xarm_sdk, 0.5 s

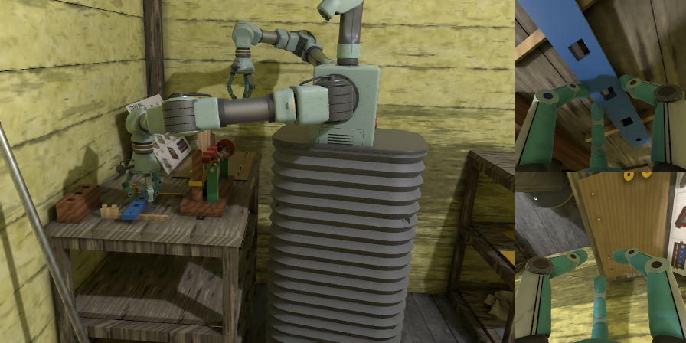R 431 -319 1060, 0 0 -100, 83 -56 0, 40, tips 0 -28 146, 24 14 147, -24 14 147. L 598 165 788, 0 0 -100, 98 22 0, 36, tips 0 36 146, 14 -14 144, -17 -14 143. Base. Camera -33 1277 1253, 23 -93 -29, -97 -25 3
right.set_servo_cartesian([431.3, -319.4, 1060.1, -179.9, -0.1, 55.9])
right.set_gripper_position(237)
right.move_thumb(0.0, -27.7, 146.4)
right.move_index(23.9, 14.1, 146.5)
right.move_middle(-24.4, 13.8, 146.6)
left.set_servo_cartesian([597.7, 165.3, 787.7, 179.7, -0.2, 102.6])
left.set_gripper_position(216)
left.move_thumb(0.0, 36.1, 146.5)
left.move_index(14.4, -14.2, 143.6)
left.move_middle(-16.5, -14.2, 143.2)
base.move(0.0, 0.0, 0.0)

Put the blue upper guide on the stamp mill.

right.set_servo_cartesian([431.2, -319.5, 1060.1, -179.9, -0.1, 55.9])
right.move_thumb(0.0, -27.7, 146.3)
right.move_index(23.9, 14.2, 146.5)
right.move_middle(-24.4, 14.0, 146.6)
left.set_servo_cartesian([564.7, 129.3, 893.0, 179.0, 0.0, 102.1])
left.set_gripper_position(126)
left.move_thumb(0.0, 17.1, 140.3)
left.move_index(12.6, 2.6, 139.6)
left.move_middle(-15.9, -0.3, 140.5)
